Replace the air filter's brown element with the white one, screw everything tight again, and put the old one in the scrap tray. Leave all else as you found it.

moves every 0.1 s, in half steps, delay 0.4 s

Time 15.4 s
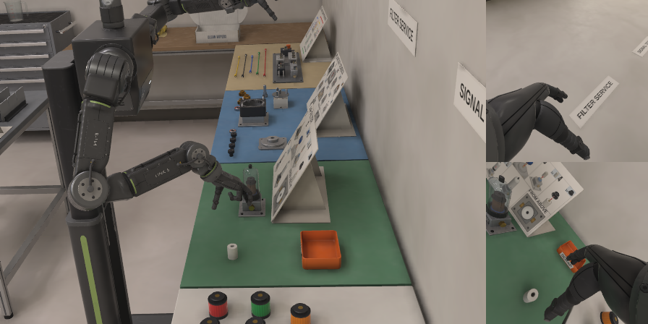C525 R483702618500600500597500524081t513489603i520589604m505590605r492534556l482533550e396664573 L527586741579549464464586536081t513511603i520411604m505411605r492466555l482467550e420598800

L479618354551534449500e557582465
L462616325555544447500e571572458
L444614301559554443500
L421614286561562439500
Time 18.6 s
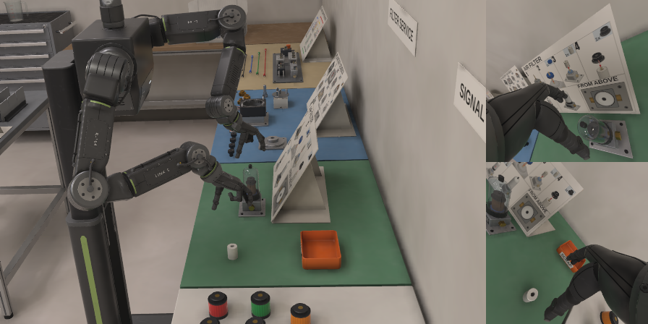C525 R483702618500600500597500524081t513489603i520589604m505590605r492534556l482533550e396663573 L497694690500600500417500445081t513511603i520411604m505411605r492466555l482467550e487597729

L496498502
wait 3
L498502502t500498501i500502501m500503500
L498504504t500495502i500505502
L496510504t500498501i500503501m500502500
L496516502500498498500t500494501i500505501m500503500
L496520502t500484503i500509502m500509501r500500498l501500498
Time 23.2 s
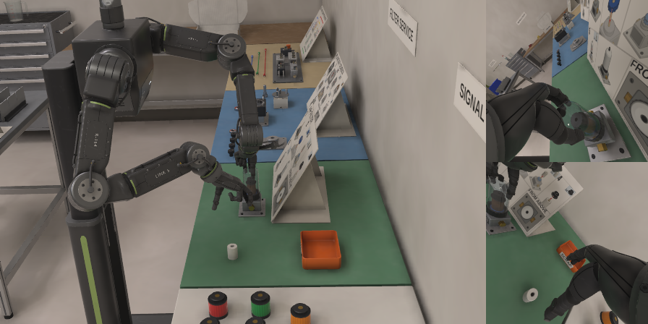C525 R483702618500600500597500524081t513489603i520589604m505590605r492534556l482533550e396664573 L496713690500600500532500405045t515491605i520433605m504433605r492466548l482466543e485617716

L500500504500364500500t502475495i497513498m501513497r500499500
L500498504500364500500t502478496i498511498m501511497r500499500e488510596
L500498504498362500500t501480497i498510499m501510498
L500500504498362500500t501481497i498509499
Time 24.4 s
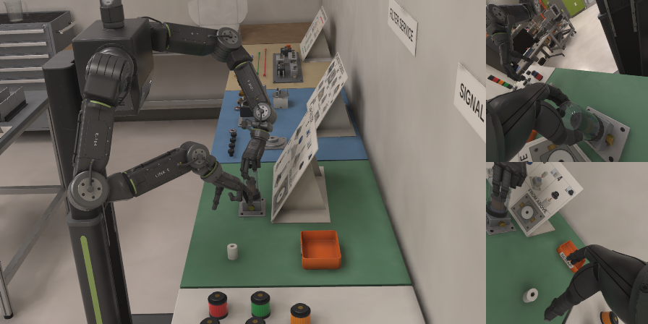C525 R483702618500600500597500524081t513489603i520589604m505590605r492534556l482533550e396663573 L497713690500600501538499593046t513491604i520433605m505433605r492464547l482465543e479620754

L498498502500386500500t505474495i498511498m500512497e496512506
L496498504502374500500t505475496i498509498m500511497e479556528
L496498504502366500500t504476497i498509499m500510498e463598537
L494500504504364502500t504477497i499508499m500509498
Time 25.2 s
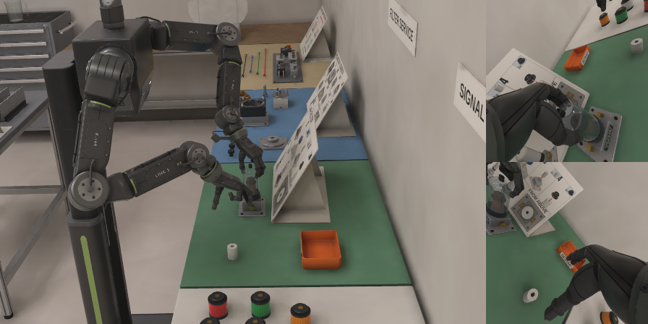C525 R483702618500600500597500524081t513489603i520589604m505590605r492534556l482533550e396664573 L497713690500600499414501551046t513492605i520434605m505434605r492464547l482465543e478616758

L496498500504366498500t503473494i498516498m501516496e568408311
L498496502504384498500t504473493i498518497m501518495e539430351
L498496500504424498500t503472493
Li498517497m500517496
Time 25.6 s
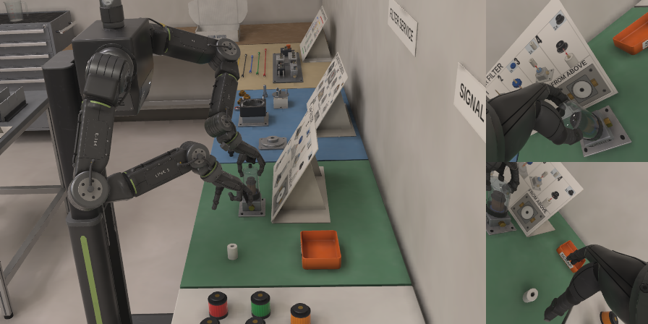C525 R483702618500600500597500523081t513489603i520589604m505590605r492534556l482533550e396663573 L496713690499600498403498474045t513489605i520431605m505431605r492464547l482465543e477629751

L498498502t502473494
Lt502475495i498515498m500516497
Lt502476495i498514498m500514497
Lt501481497i498510499m500511498
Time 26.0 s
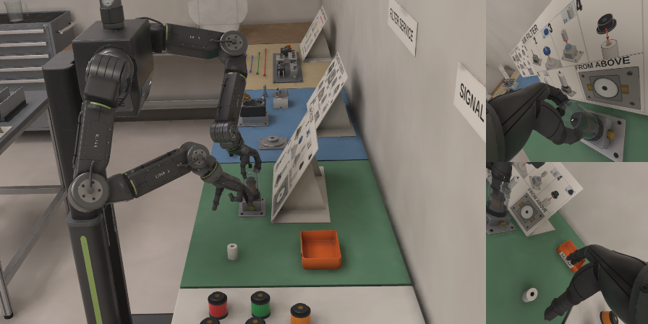C525 R483702617500600500597500524081t513489603i520589604m505590605r492534556l482533550e396664573 L496713690500600499435500424045t514489604i520432605m505432605r492464547l482465543e486617726

L498498500500502500500t500493500i499504500m500504499
L498500500500510500500t500501500i501500500m500500499
L498500502500546500500t500501500i500499500m500499500
L498500502500586500500t500502500i500499500m500499500e497498554
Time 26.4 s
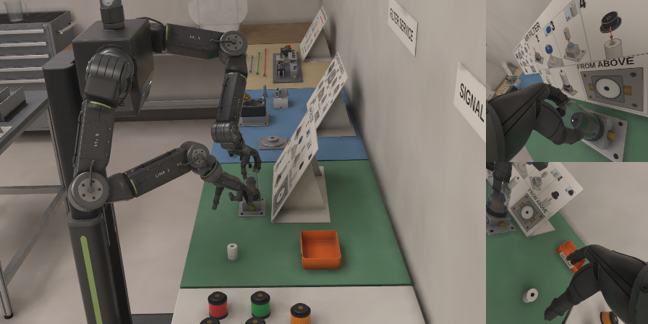C525 R483702618500600500597500524081t513489603i520589604m505590605r492534556l482533550e396664573 L496713690500600500437500423045t514490605i520432605m505432605r492464547l482465543e486617725

L498498502500618500500t500502500i500498500m500498500e490506590
L496500502500632500500t499505500i500495500m500495500r500500501l500500501e479518620
L496498502498636500500t499507500i500491500m501491500r500501504l500501503e467516635
L496500504498636498500t499505500i500494500m500494500r500501503e455518639
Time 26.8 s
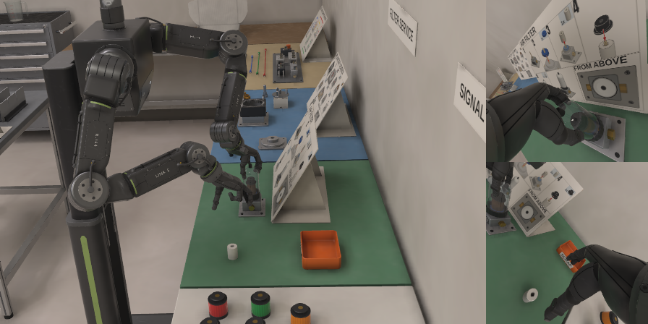C525 R483702618500600500597500524081t513489603i520589604m505590605r492534556l482533550e396664573 L497713690500600500426500432049t514492605i520430605m505430605r492464547l482465543e486616725

L498498504498636498500i500498500m500498500r500502505l501502504e447512635
L498498504498638498500t499500500r500500503l500500503
L500496502498638498500r500499503
L500496502496638498500r500500502l500500501
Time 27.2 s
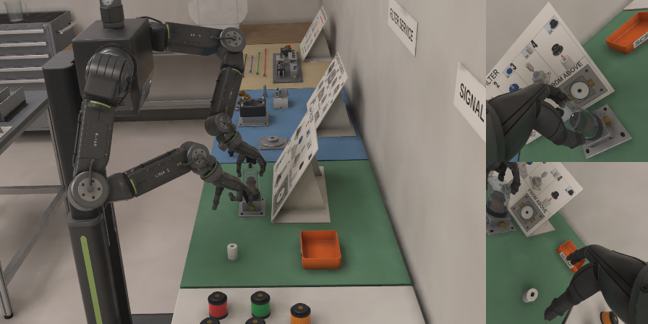C525 R483702618500600500597500524081t513489603i520589604m505590605r492534556l482533550e396663573 L496713690498600500400498501062t514498605i520423605m505424606r492465549l482465544e483617742

L500498502498636500500l500500501
L498498504498636500500
L498498504500636500500r500500501l500500501
L498496504500636500500r500500501e519506452
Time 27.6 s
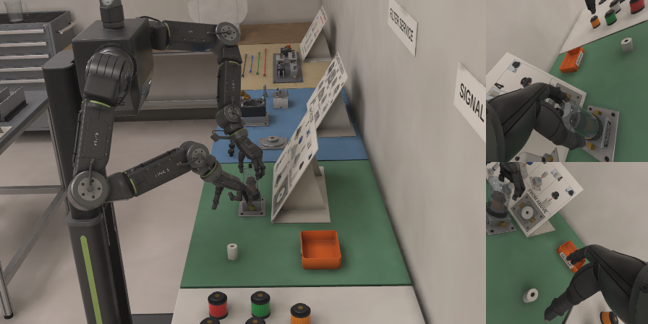C525 R483702618500600500597500524081t513489603i520589604m505590605r492534556l482533550e396663573 L496713690500600501432499573063t513499605i520423605m505423605r492465553l482466548e478616759

L498498502500636502500e513538454
L498500504502636502500r500501501e505560458
L500500506502636500500e501570454
L500500506504634498500l501501501
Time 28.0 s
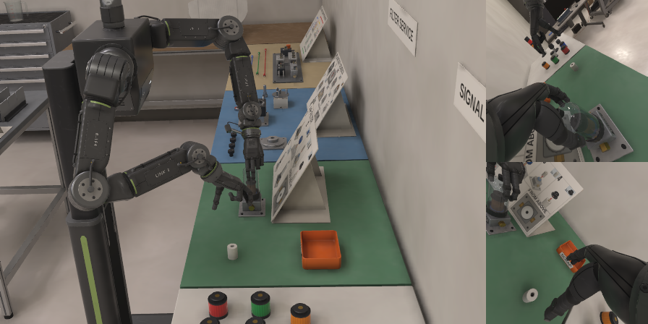C525 R483702618500600500597500524081t513489603i520589604m505590605r492534556l482533550e396663573 L496713690501600499505501600063t513498605i520423605m505423605r492466555l482466549e481610754

L500500506504634498500
L500500502502636500500
L500498500502636500500
L498498498502636500500
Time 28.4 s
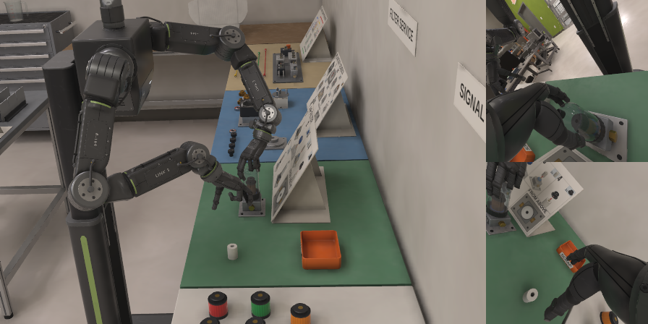C525 R483702618500600500597500524081t513489603i520589604m505590605r492534556l482533550e396663573 L496713690500600498576501565063t513498605i520423605m505423605r492466556l482466549e482617747

L498498500502636498500
L498498500502636500500
L498498500502636500500
L498498502502636500500
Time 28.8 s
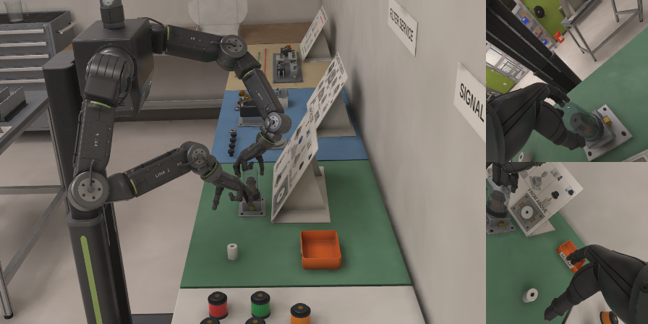C525 R483702618500600500597500524081t513489603i520589604m505590605r492534556l482533550e396664573 L496713691500600499600500492063t513498605i520423605m505423605r492467556l482467550e484622732

L498498500502636498500e501476472
L498498502502636498500e502478490
L498498500500636498500
L498500500500636500500e504472500
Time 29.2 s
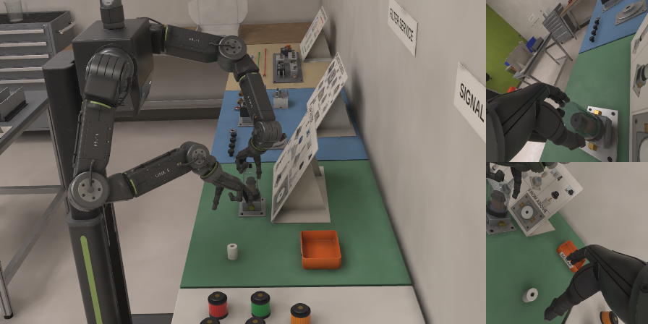C525 R483702618500600500597500524081t513489603i520589604m505590605r492534556l482533550e396664573 L496713690500600499564499423063t513498605i520423605m505423605r492467556l482467550e485619719

L498498500500636500500e506472518
L496500500500636500500i500502500m500502500e505484530
L496500502500636500500t500497500i500504500m500504500e503498566
L496498500500632500500t500494500i500506500m500506500e498514592
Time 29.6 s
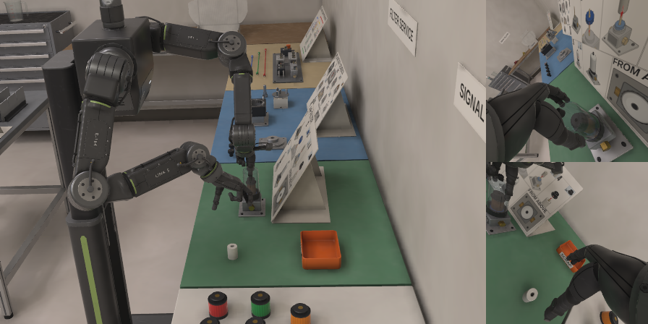C525 R483702618500600500597500524081t513489603i520589604m505590605r492534556l482533550e396663573 L497713691500600500489500401063t513498605i520423605m505423605r492467556l482467550e486615716

L496500502498598498500t500490500i500510500m500510500e494522594
L496498502498560498500t500490500i500505500m500505500
Lt500497500i500505500m500502500e495512536
Lt499497500i499502500m500503499
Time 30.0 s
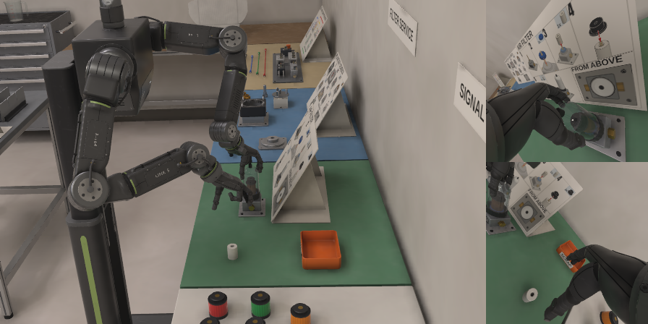C525 R483702617500600500597500524081t513489603i520589604m505590605r492534556l482533550e396663573 L497713690499600501420500439059t513497605i520426605m505426605r492467556l482467550e486611720

Lt500484498i499509499m500510498r500500498l500500498
Lt501471494i499515498m500515496
Lt501468492i499517497m500517495r500500497
Lt501467491i498519497m500519495l501500498
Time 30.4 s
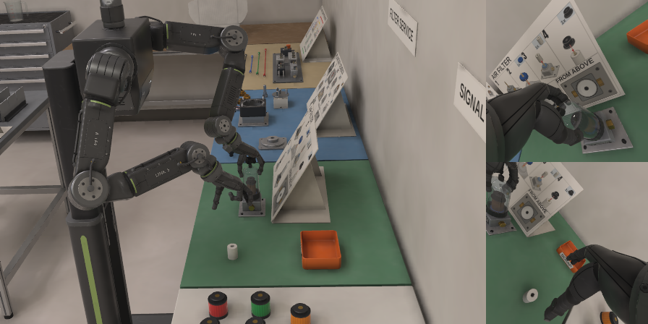C525 R483702618500600500597500524081t513489603i520589604m505590605r492534556l482533550e396663573 L496713691500600500404500471049t514491605i520430606m505430606r492467556l482467550e486614732

L498498502500480500500r500500498
L500498502500440500500t501469491r500500498l501499498
L498498502500400500500t501471492i499517497m500517495r500500498l500500498e501518452
L498498502500376500500t501473494i499514498m500515496r500500498l500500498e504502424
L496498502500368500500t501476495i499512498m499512497r500500498l500500498e504490416
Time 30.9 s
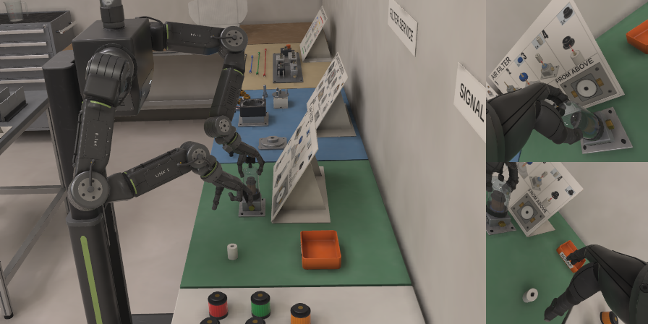C525 R483702618500600500597500524081t513489603i520589604m505590605r492534556l482533550e396663573 L496713690500600500404500471045t513489605i520432605m505432605r492467553l482467548e486614733

L496498500500366500500t501479497i498510499m499511498r500500498e500492428
L496498500500366500500t502482497i498508499m499510498r500499498e497498448
L496498500500366500500t502483498m500509498l500499499e495506466
L496498502500366500500t502484498i499508499e496508482
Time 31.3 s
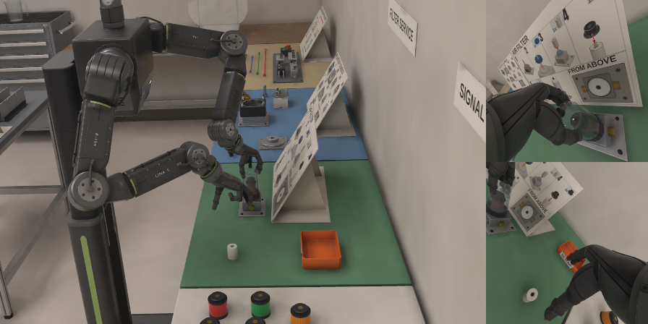C525 R483702618500600500597500523081t513489603i520589604m505590605r492534556l482533550e396664573 L497713691500600500427500431045t512491604i521433605m506433605r492467551l482467545e486617727

L498498500500368502500t502480497i499510499m500510498r500499499e496514498
L498498500500368502500t502474495i498512498m499513497l500499499
L498498500498368502500t503472495i498513498m499514497e499526532
L498498502498366500500t503472494i498514498m499514496r499499499
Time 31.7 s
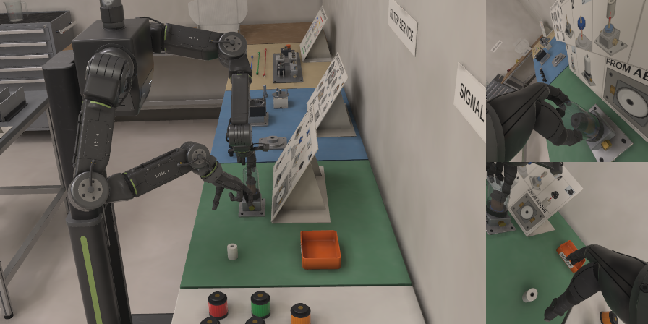C525 R483702618500600500597500524081t513489603i520589604m505590605r492534556l482533550e396663573 L497713691500600500498500400046t512491604i520433605m505433605r492466549l482466544e486616717

L498498502498366500500
L498498502500368500500
L498498502500368500500t502474495i498513498r500499500
L498498502498368500500
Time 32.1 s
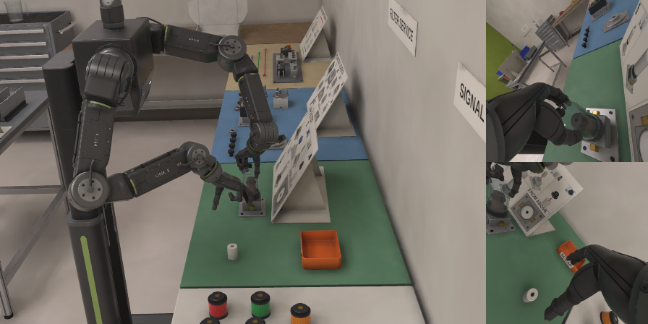C525 R483702618500600500597500524081t513489603i520589604m505590605r492534556l482533550e396664573 L496713690500600500570500428045t512491604i520433605m505433605r492465548l482465543e485619719

L498498502498366500500t502476495i499512498m500512497e484492602
L498498502498366500500t502477496
L498498502498366500500t501478496i499511498
L498498504498368500500m500511498
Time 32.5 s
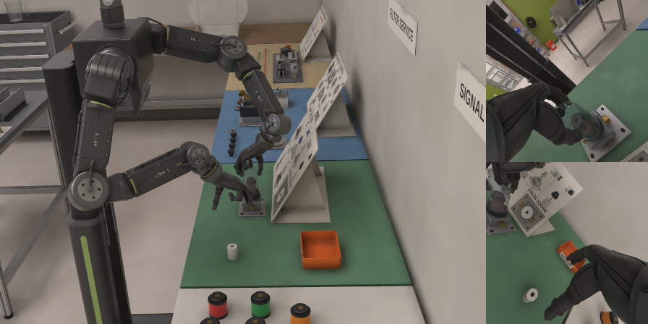C525 R483702618500600500597500524081t513489603i520589604m505590605r492534556l482533550e396663573 L496713690500600501600500499045t513491605i520433605m505433605r491465547l482465543e484622731

L498498504498368498500
L498498504498374498500
L496498502498390498500t502478496m500512497
L496498500498404500500
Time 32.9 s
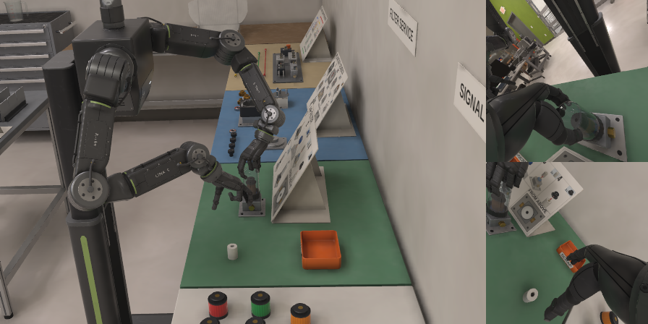C525 R483702618500600500597500524081t513489603i520589604m505590605r492534556l482533550e396664573 L496713690500600501571500571045t513491605i521433605m505433605r492464547l482465543e481620748

L498496498498410500500t503477496i498512499m500513497e514462480
L498496500498396500500e506486490
L498498502500382498500e490524514
L496498502502372500500i499509498m500510497e471570537
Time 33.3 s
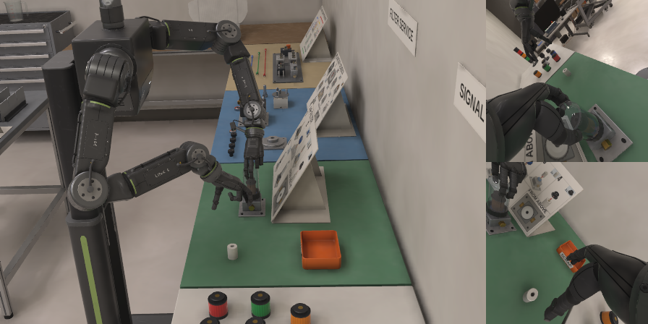C525 R483702618500600500597500524081t513489603i520589604m505590605r492534556l482533550e396664573 L497713690500600500504500600045t512490604i521433605m505432606r492464547l482465543e479613757

L494498502504370500500t501476496e455610543
L494498504504368502500m500509498
L494498504502372502500
L494498502502380500500t503475496m499511497e495574454
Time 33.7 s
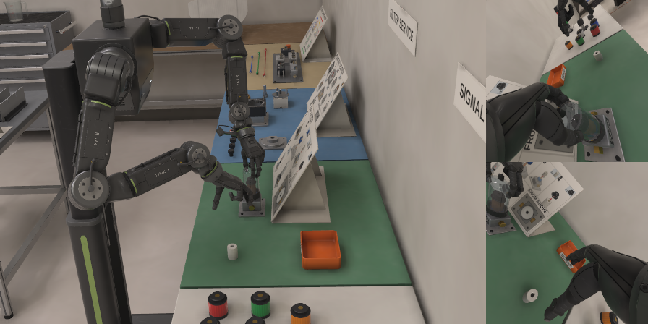C525 R483702618500600500597500524081t513489603i520589604m505590605r492534556l482533550e396663573 L497713690500600498446502584046t513492604i520434606m505434605r492464547l482465543e480610756

L492500498502390500500e534514413
L492500496502402500500e569446366
L496498498502410498500i498512498m500512497e575412348
L500498502504418498500i498514498m500514497e555418361
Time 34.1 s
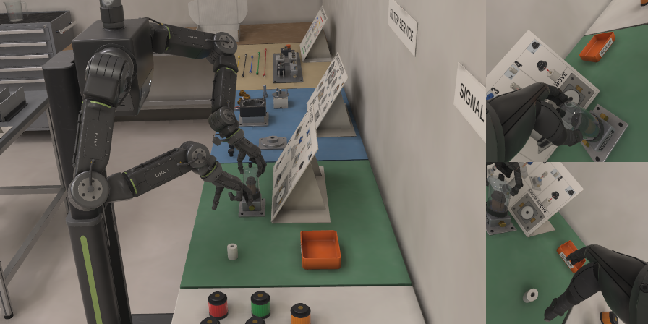C525 R483702618500600500597500523081t513489603i520589604m505590605r492534556l482533550e396664573 L497713690499600499403499522046t512491604i521433605m506433605r492464547l482465543e474627760

L500496502504428498500t503476495m500515497e530446395
L498494502502452500500
L498492502e505484470
L498492502t501474495m500513497e504486486
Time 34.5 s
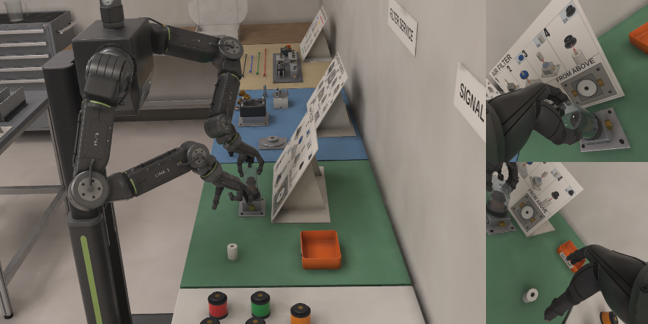C525 R483702618500600500597500524081t513489603i520589604m505590605r492534556l482533550e396663573 L496713690499600498407499462045t513490605i520432605m505432605r492464547l482465543e482624742

L498492500
L498494500500500500500
Lt500475495
hold
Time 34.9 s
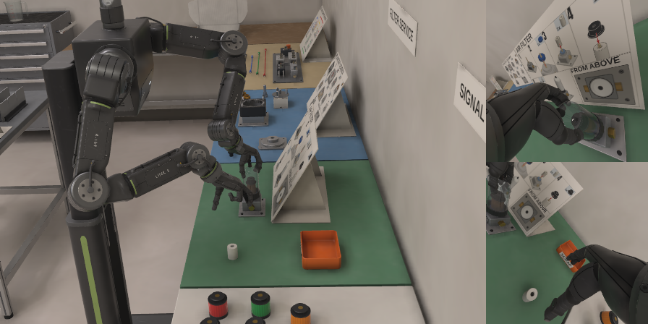C525 R483702617500600500597500524081t513489603i520589604m505590605r492534556l482533550e396664573 L496712690500600499425500434045t514491605i520433605m505433605r492464547l482465543e485617729

hold
hold
L498476502500510500500t500476495i499512498m501512497
L498452500500522500500
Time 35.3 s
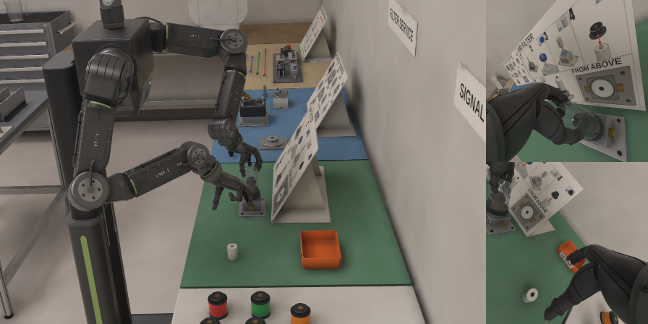C525 R483702618500600500597500524081t513489603i520589604m505590605r492534556l482533550e396664573 L496711690500600500425500434045t514491605i520433605m504433605r492464547l482465543e486616728

L498428500500536500500
L496414502500542500500e505416530
L496408510500546500500e497410536
L494414522500546500500e491408548
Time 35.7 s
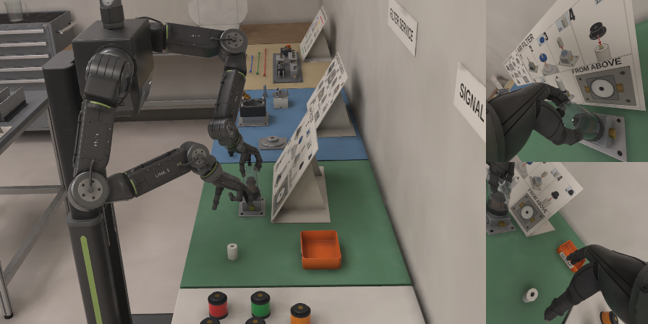C525 R483702618500600500597500524081t513489603i520589604m505590605r492534556l482533550e396664573 L496711690500600500425500434045t513491605i520433605m505433605r492464547l482465543e486615728

L489442558500536500500e482432572
L482476594500524500500t501477496i499511499
L477506623500514502500e459502629
L475522633500508502500e439534655
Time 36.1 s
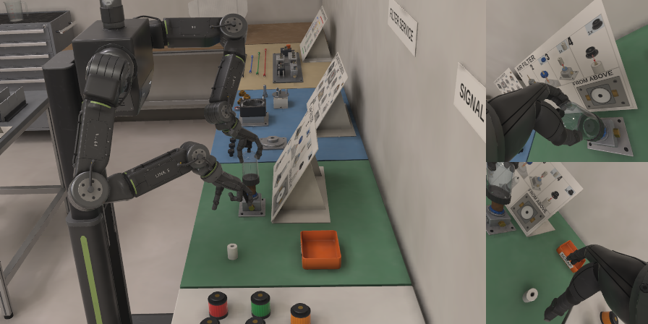C525 R483702618500600500597500524081t513489603i520589604m505590605r492534556l482533550e396664573 L496697691500600499412500453045t512491604i520433605m506433605r492464547l482465543e486602733

L477544627e425566656
L478566614e415586638
L484594582502496498500e428610594
L487612552502492498500t502478497i498510499m499511498e443620553
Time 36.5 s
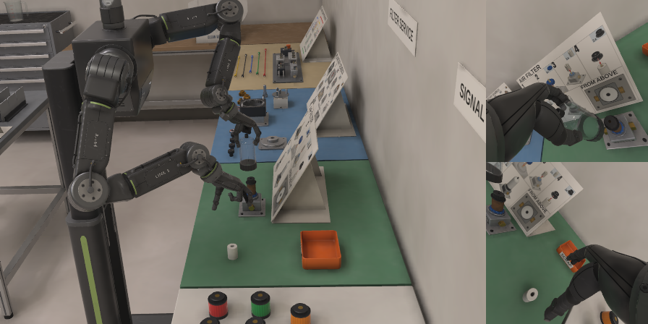C525 R483702617500600500597500524081t513489603i520589604m505590605r492534556l482533550e396664573 L494691703500600500405500470045t512491604i521433605m506433605r492464547l482465543e482594749

L493618524500490498500e462620515
L496610508500490500500e470606499
L498582500t502477496e478580492
L498556498500494498500t502476496i499511498m500512497e484556492
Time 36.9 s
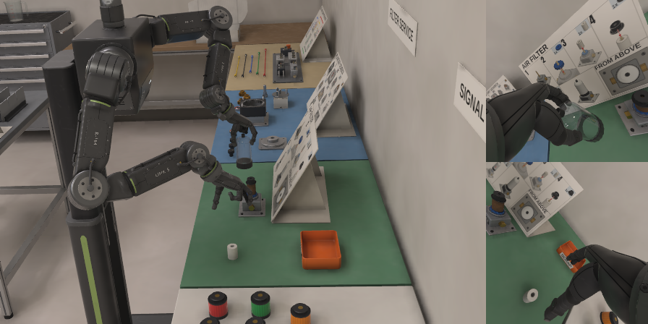C525 R483702618500600500597500524081t513489603i520589604m505590605r492534556l482533550e396663573 L491701723499600499404499471045t512491604i521433605m506433605r492464547l482465543e470607773

L498534498t502475495i499512498e488536496
L498524498t502474495i499513498m500513497e490526498
Le492516500
L498506498
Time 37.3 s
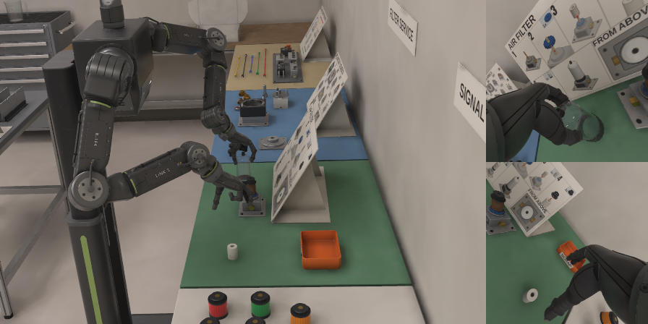C525 R483702618500600500597500524081t513489603i520589604m505590605r492534556l482533550e396663573 L491720726499600500406499466046t512491605i520433605m505433606r492464547l482465543e464625774

hold
hold
L498502500500504500500t502481497i499509499m500510498
L498500500500506500500t500493500i500503500m500503500e492504506
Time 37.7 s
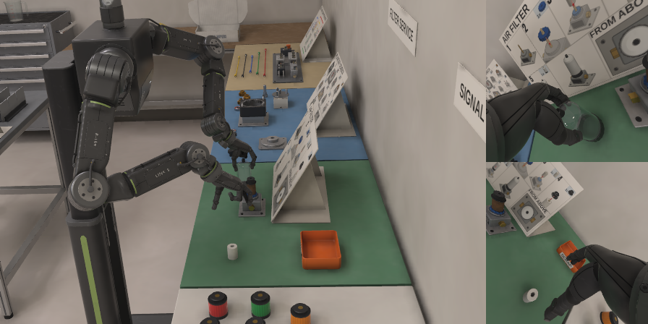C525 R483702618500600500597500524081t513489603i520589604m505590605r492534556l482533550e396664573 L491725726500600500406500465045t512491605i520433605m505433606r492464547l482465543e462631774

Lt500501500i500499500m500499500
Lt500501500i500499500
Lt500501500i500498500m500498500
Lt500502500i500498500m500498500
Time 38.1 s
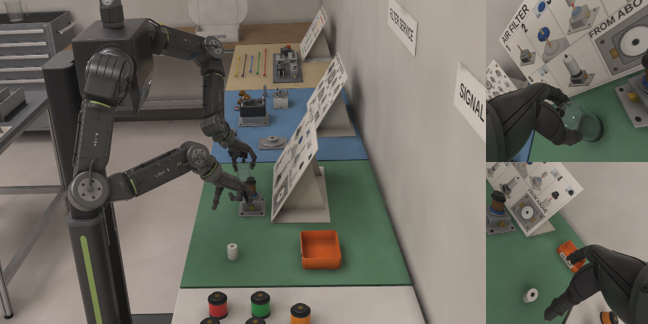C525 R483702618500600500597500524081t513489603i520589604m505590605r492534556l482533550e396664573 L491725726500600500406500466046t513491605i520433605m505433606r492464547l482465543e462631774

Lt500505500i500494500m500494500r500501501l500501501
L498500500t500506500i500493500m500493500r500501504
Lt500504500r500501503l500502504
L498496500500502500500m501497500r500502503
L498480500500514500500r500501504e486488518
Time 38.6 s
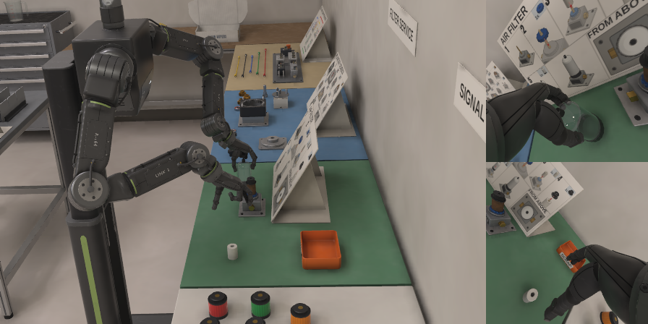C525 R483702618500600500597500524081t513489603i520589604m505590605r492534556l482533550e396664573 L491725726500600500406500467051t513494605i520430605m505430606r492464547l482465543e461631775

L498458500500528500500r500501504e473476537
L498426498500550500500l501500501e451458561
L500406490498570500500t500498500i500502500m500502500r500500502l501500503
L505418460498584500500t500496500i499502500
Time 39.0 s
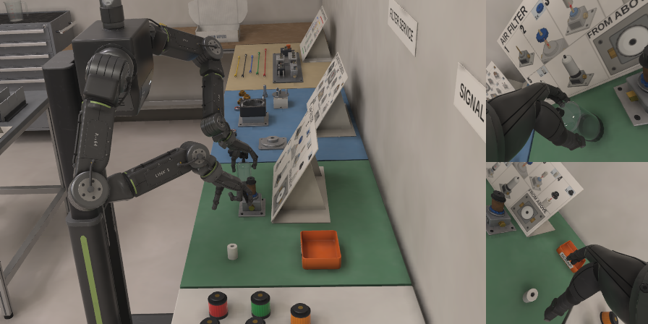C525 R483702618500600500597500524081t513489603i520589604m505590605r492534556l482533550e396664573 L491725726500600500405500468062t513499605i520424605m505424606r492466551l482467546e461631775

L512446424498588500500t500487500i499506500m500506499r500499499l500500501
L518480394500586500500t500497500i500503500m500503500r500500501l500500501
L519498378500582500500t500493500i500504500m500505499r500500499
L519506376500578500500t500501500i500501500m500502500r500500501
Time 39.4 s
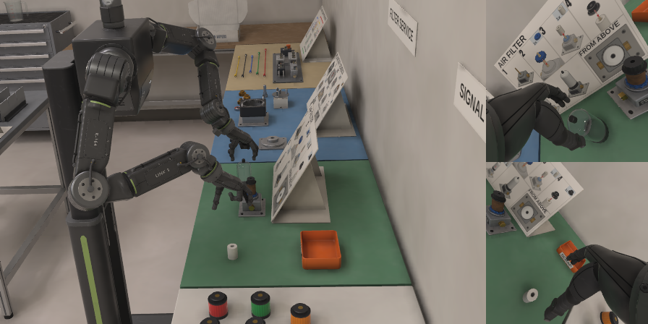C525 R483702618500600500597500524081t513489603i520589604m505590605r492534556l482533550e396663573 L491713725500600500400500497061t513498605i520424605m505424606r492466555l482467548e454625783

L517508380498572500500t500495500i500502500m500503500r500500499
L514506402498560498500t500501500m500501500r500500501e566488427
L508504426498552500500t500499500i500502500m500502500
L503504456498570500500t500498500m500502500
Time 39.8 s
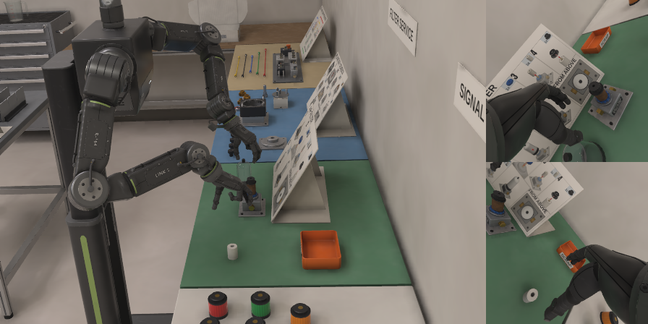C525 R483702618500600500597500524081t513489603i520589604m505590605r492534556l482533550e396664573 L494709708500600501411499546049t513490605i520429605m505429605r492466555l482467550e460621780

L502506478498598500500t500491499i500504500m500504500r500500498l500500499
L500506494498616500500t500499500i500501500m500501500r500500499l501500500
L502502500498620498500t500502500i500501500r499500500l500500501e550440413
L500502502500622500500t500505500r500500501l500500501e538466419
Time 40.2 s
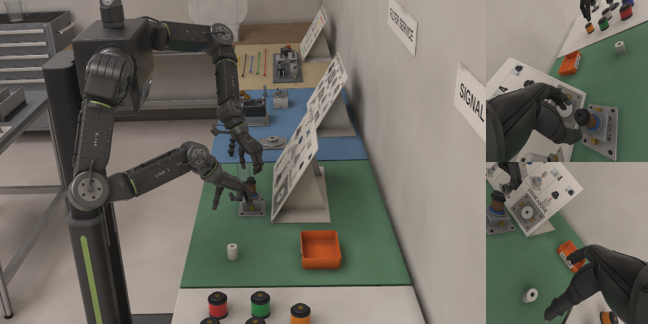C525 R483702618500600500597500524081t513489603i520589604m505590605r492534556l482533550e396663573 L496710692500600500433500574046t513489605i520431605m505431605r492466556l482467550e471619768

L498504504502628500500m500499500e525504435
L496506506504632500500e515538448
L496508506504634500500e507562454
L498508506504634500500e503574448
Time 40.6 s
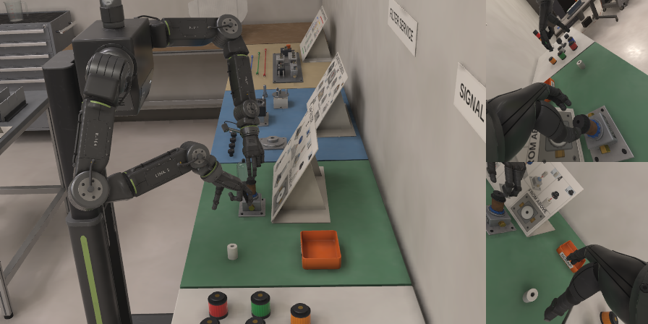C525 R483702618500600500597500524081t513489603i520589604m505590605r492534556l482533550e396663573 L497711690501600498492502600042t513487605i520433605m505433605r491466555l482467550e480609756

L498510506504634500500e503572434
L500508506504634498500e508552414
L498508502502634498500
L498506500502634498500
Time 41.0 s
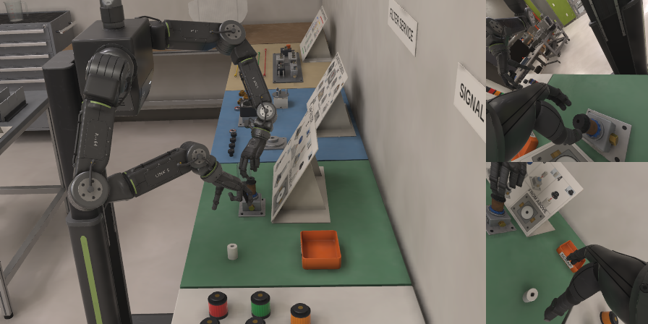C525 R483702618500600500597500524081t513489603i520589604m505590605r492534556l482533550e396663573 L496712690500600498564501577044t513489604i520433605m505432605r492466555l482467550e483612747

L498506498502634500500
L498506500502634498500
L498506500502634498500
L498506500502634498500
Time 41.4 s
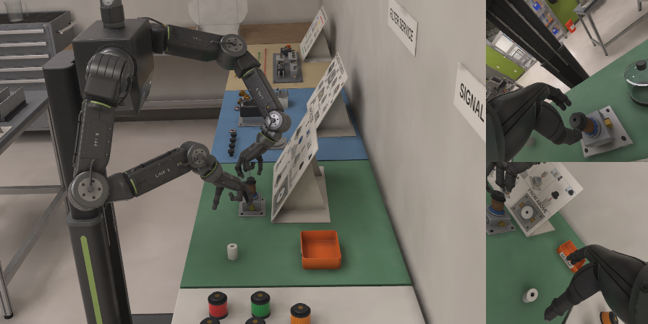C525 R483702618500600500597500524081t513489603i520589604m505590605r492534556l482533550e396664573 L496714691500600499600500508044t513489604i520433605m505432605r492466555l482467550e484622735

L498506500502634498500e501486456
L498506500502636498500e500488478
L498506500500636498500
L498508500500636500500e502488502
